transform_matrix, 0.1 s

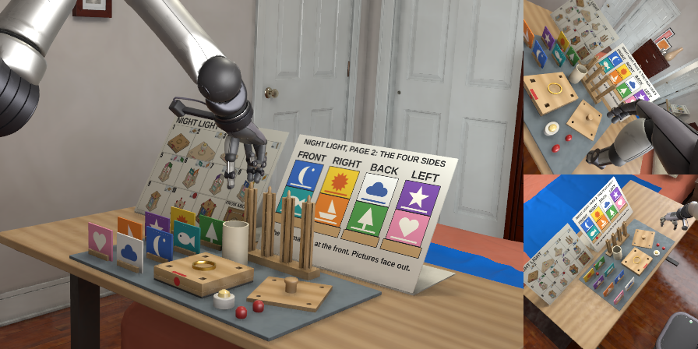R 453 -307 262, 0 0 -100, 99 11 0, 59, tips 13 5 105, 20 77 106, 5 76 105, -9 34 55. Base. Camera -533 -1108 526, 78 60 -20, 62 -79 4
matrix: -0.105 0.994 -0.003 0.453 0.994 0.105 0.005 -0.307 0.005 -0.002 -1.000 0.262; gripper: 0.059; thumb: 0.013 0.005 0.105; index: 0.020 0.077 0.106; middle: 0.005 0.076 0.105; ring: -0.009 0.034 0.055
base: 0.000 0.000 0.000

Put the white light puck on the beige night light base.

matrix: -0.200 0.980 0.003 0.464 0.980 0.200 -0.001 -0.286 -0.002 0.003 -1.000 0.185; gripper: 0.052; thumb: 0.013 0.007 0.105; index: 0.020 0.074 0.106; middle: 0.005 0.075 0.105
